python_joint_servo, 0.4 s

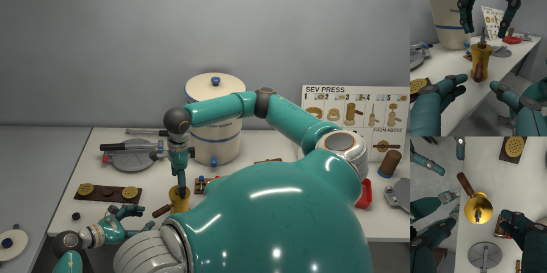R joints 89 29 -64 109 84 -98 115, 356 24 162, -1 1 -100, 94 -33 -1, 79, tips 0 -50 145, 12 47 146, -12 47 147. L joints 2 37 1 118 -81 70 -155, 337 156 93, 18 -91 -36, -98 -20 1, 40, tips 0 28 145, 12 -27 146, -12 -30 146. Torso joints 470. Base. Camera -262 311 906, 66 -40 -64, -51 -86 1
right.servo_j([1.551, 0.509, -1.121, 1.895, 1.468, -1.714, 2.008])
right.gripper.move(0.079)
right.move_thumb(0.000, -0.050, 0.145)
right.move_index(0.012, 0.047, 0.146)
right.move_middle(-0.012, 0.047, 0.147)
left.servo_j([0.041, 0.654, 0.021, 2.067, -1.410, 1.222, -2.700])
left.gripper.move(0.040)
left.move_thumb(0.000, 0.028, 0.145)
left.move_index(0.012, -0.027, 0.146)
left.move_middle(-0.012, -0.030, 0.146)
torso.move(0.470)
base.move(0.000, 0.000, 0.000)

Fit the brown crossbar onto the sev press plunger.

right.servo_j([1.473, 0.787, -0.955, 2.108, 1.584, -1.687, 1.965])
right.gripper.move(0.080)
right.move_index(0.012, 0.048, 0.146)
right.move_middle(-0.012, 0.048, 0.147)
left.servo_j([0.176, 0.860, 0.020, 2.018, -1.470, 1.284, -2.248])
left.gripper.move(0.042)
left.move_thumb(0.000, 0.030, 0.145)
left.move_index(0.012, -0.028, 0.146)
left.move_middle(-0.012, -0.029, 0.146)
torso.move(0.469)
